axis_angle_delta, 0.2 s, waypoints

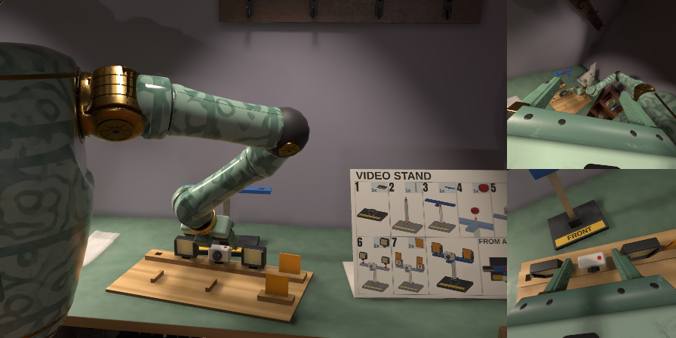R 382 -445 80, 63 -35 -70, -47 -88 1, 72. L 406 83 487, 3 -99 -10, -92 -7 39, 110. Camera -889 -308 626, 95 -17 -27, -17 -99 1

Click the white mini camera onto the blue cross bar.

right position: 0.9 -0.3 -2.3; rotation: -0.06 -0.07 1.00 0.5
left position: 0.1 0.0 0.0
